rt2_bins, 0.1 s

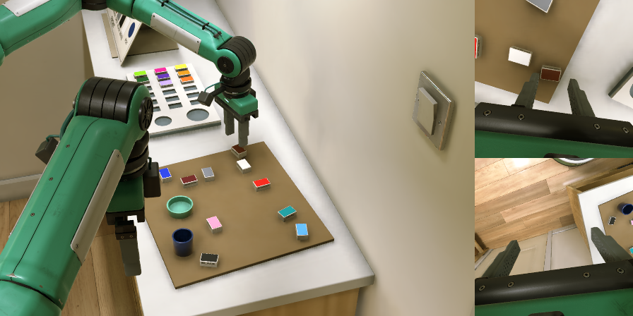R 438 -245 328, 0 0 -100, 0 100 0, 110. L 651 327 60, 0 0 -100, -45 89 0, 45. Camera 505 -909 974, 9 78 -62, 99 -13 -1

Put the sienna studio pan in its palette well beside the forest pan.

0 128 128 128 128 128 128 0 128 128 124 128 128 128 151
